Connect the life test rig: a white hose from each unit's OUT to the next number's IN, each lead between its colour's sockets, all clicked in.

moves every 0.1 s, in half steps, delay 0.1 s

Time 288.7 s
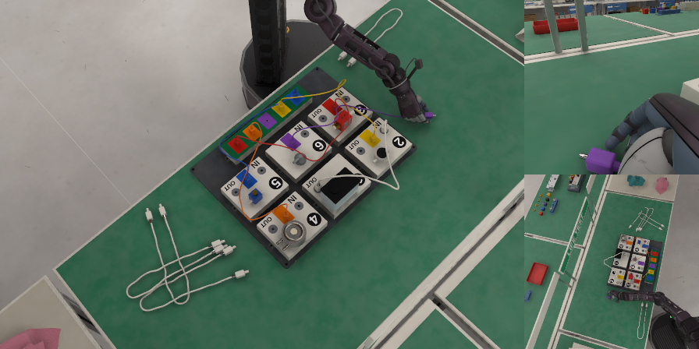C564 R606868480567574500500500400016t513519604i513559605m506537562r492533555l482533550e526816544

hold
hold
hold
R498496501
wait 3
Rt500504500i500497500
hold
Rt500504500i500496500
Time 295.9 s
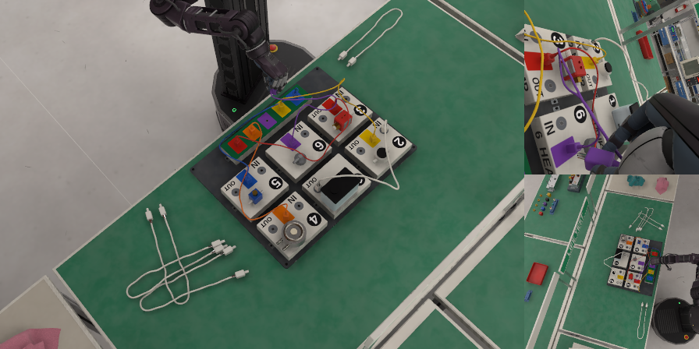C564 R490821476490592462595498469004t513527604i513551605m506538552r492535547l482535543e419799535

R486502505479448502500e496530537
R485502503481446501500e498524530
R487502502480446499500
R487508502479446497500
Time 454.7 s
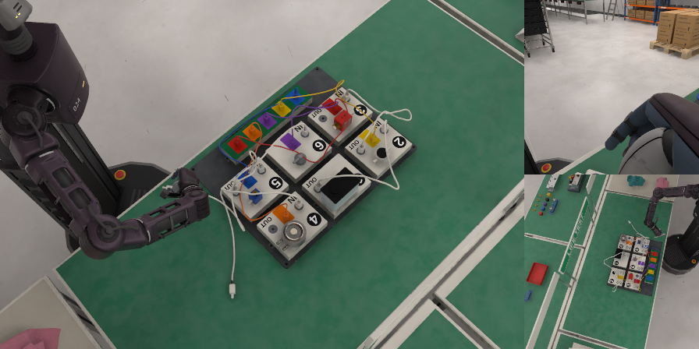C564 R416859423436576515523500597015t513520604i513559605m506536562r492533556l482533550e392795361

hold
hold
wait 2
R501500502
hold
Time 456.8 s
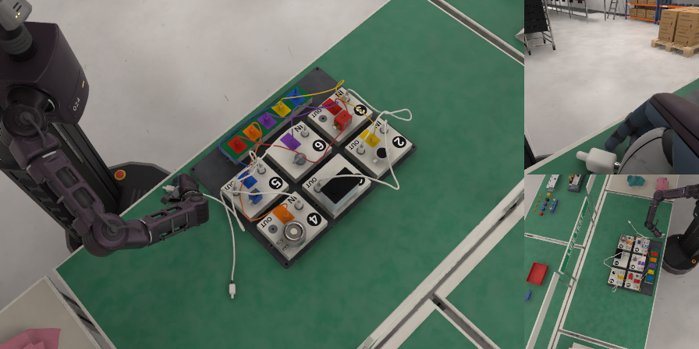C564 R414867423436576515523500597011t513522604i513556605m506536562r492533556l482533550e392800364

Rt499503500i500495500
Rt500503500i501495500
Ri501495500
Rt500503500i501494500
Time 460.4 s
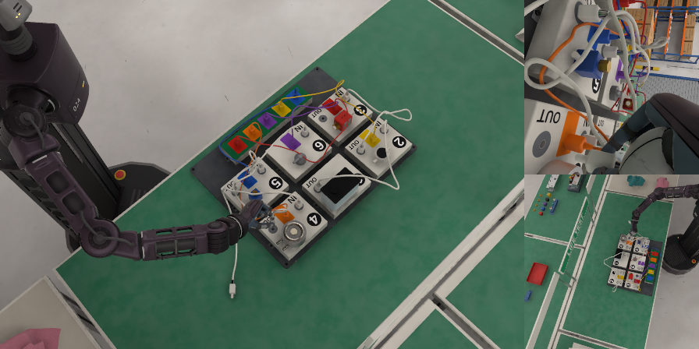C564 R487848387575566497505500600004t511526604i513549605m506538553r491535548l482535543e392798362

hold
hold
hold
R497504502507500500500
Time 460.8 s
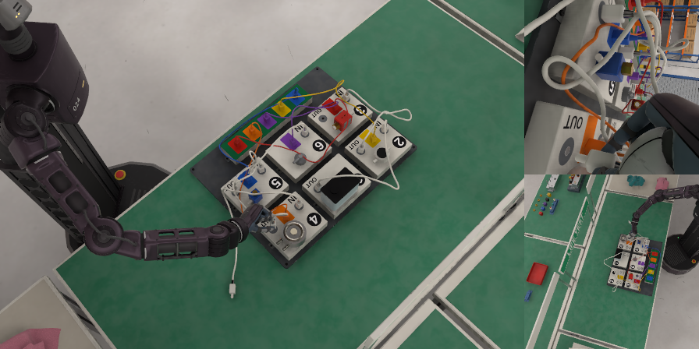C564 R487850388575566496505500600004t511526604i513549605m506538553r491535548l482535543e392800363

R496508501515500497500
R497510502
R497512502504500499500
R498512501
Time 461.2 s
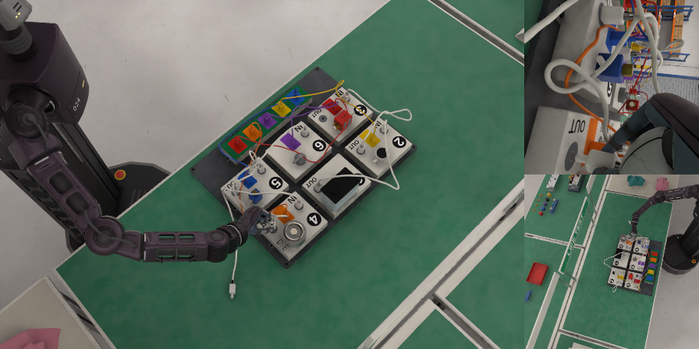C564 R486853388576565501505493600004t511526604i513549605m506538553r491535548l482535543e391803365

R498510501
R498506501
R498506501
R500506500t505520492r500501499
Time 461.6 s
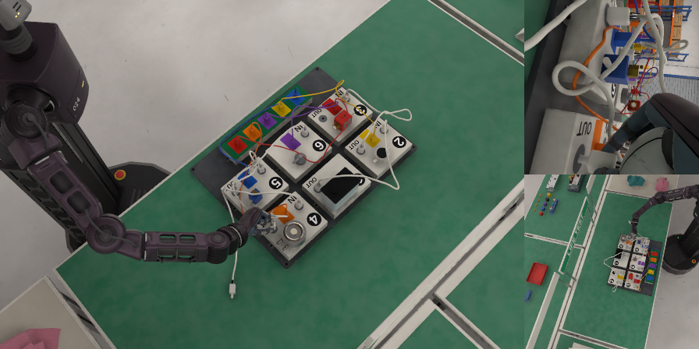C564 R486854388576565502505492600004t510527604i513549606m506538553r491535548l482535543e392804366

hold
hold
hold
Rt506519493i504480491r500501500
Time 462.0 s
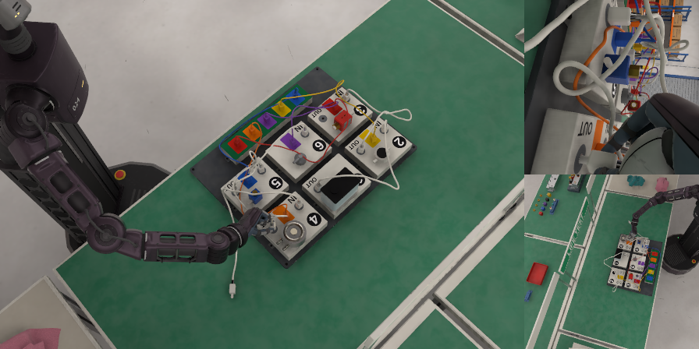C564 R486854388576565502505492600004t510527604i513549606m506538553r491536547l482535543e392804366

R500508500
R499512498t506518494i504480492
R499516498i504481492
R500518500
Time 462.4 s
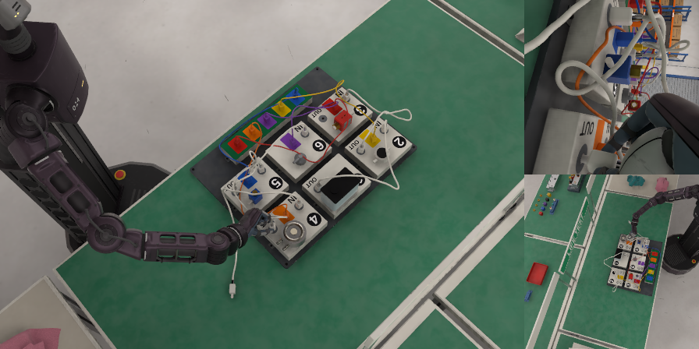C564 R486855387576565502505492600004t511527604i513550606m506538553r492536547l482535543e392804366

R500518500t505517494
R500520500
R501520497
hold
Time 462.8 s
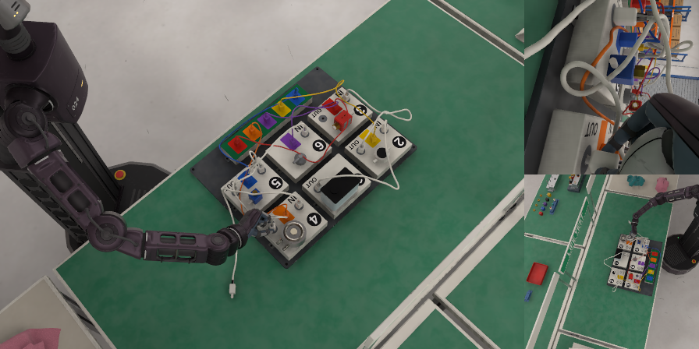C564 R486856387577564502505492600004t509527603i513550606m506538553r492536547l482535543e392805368

R502516499
hold
R500514500t506512497i503485495
R500506500t502504499i501495498
R499500503t500499500i500501500
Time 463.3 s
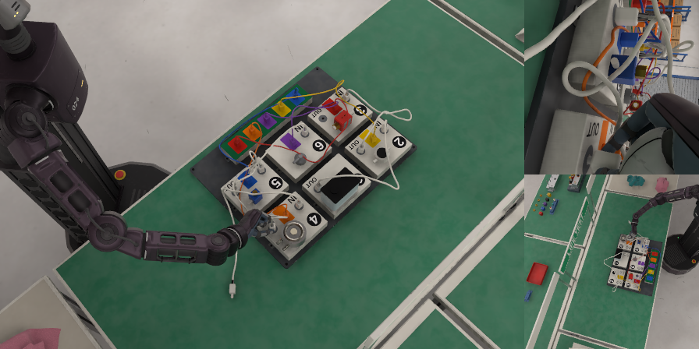C564 R486856387576565502505492600004t509527604i514550606m506538553r492536547l482535543e392805367

R501498502t500497500i499503500
R501494502t500496500i499504500
R501478502
R501462502t501499500i500503500m500500501r500500501l500500501
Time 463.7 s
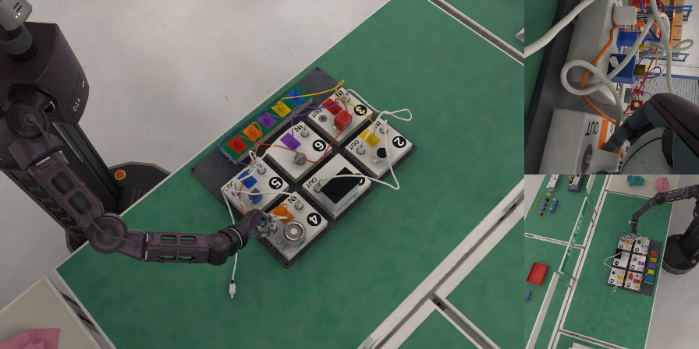C564 R486855387576565501505492600009t509524604i513554606m506538553r492536547l482535543e392805367

R501470502t502500501m500500502r500498503l500500502
Rm500499506r500499502l500499502
Rt502500501m500499504r500498505l500498505
Rt502500500i500499499m500498504r500499503
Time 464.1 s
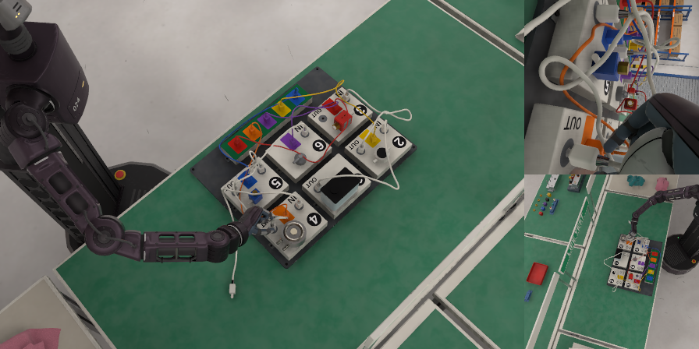C564 R487851387576565501505493600011t511523605i513556606m506537558r492535550l482534546e391802365

Rt502506500i501493500m499500505r500499506l501499505
R499498503i500493500
hold
Rt500501500i500496499
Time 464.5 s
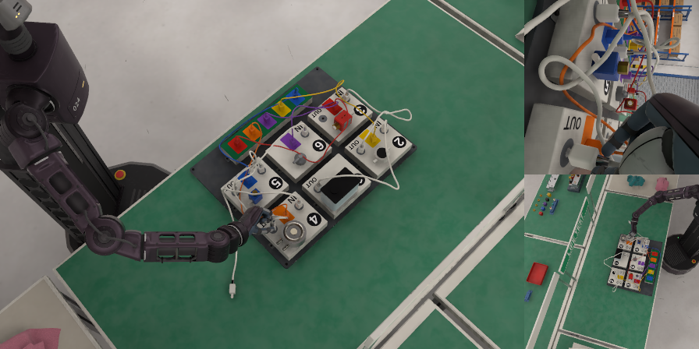C564 R487851387576565501505492600002t513528605i513550606m505536562r492534556l482532550e391802365

Rt501511497i502488496m500500499r500500499l500500499
Rt502520492i504479491m500500497r500500497l500500498
Rt502515494i503485494
Rt501510496i502490496m500500497l501500498
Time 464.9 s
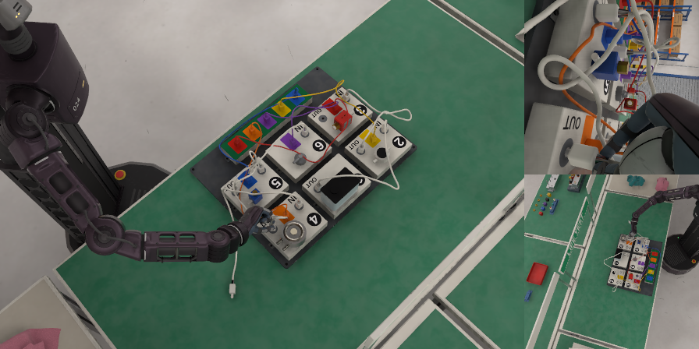C564 R487851387576565501505492600000t513531604i514546605m505537561r492534554l482533549e391802365

Rt501509497m500500497r500500498l501500498
Rr500500498
R497502499m500500497r500500498l500500498
R497506499
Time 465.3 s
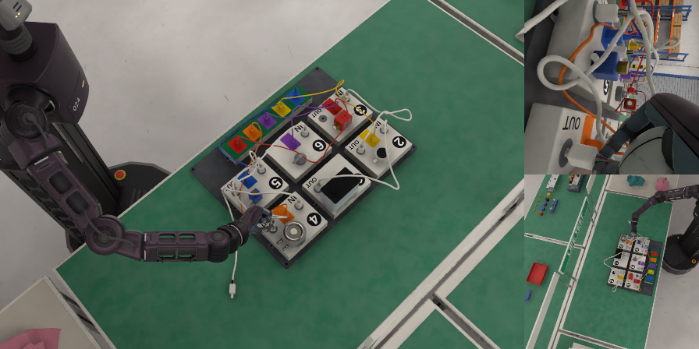C564 R487851387576565501505492600000t513530604i514546605m505537557r492534552l483533547e391802365

R497510499t501512496i501489496m500500498r500500498l500500498
R498516501t502513495i502487494m500500498r500500498
R498522501t503515494i503485493m500500498r500500498l500501498
R498528501t504516494i503484493m500500498r500501498
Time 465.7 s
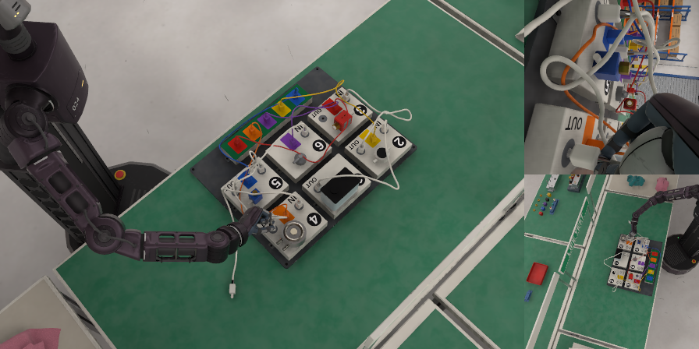C564 R487851387577564502505492600000t511531603i514547605m505537555r492533550l482533545e392803365

R499532498t505519492i504479490m500501498
Rt505524488i505473485l500501499
Rr499501499
Rt506522489i505474486
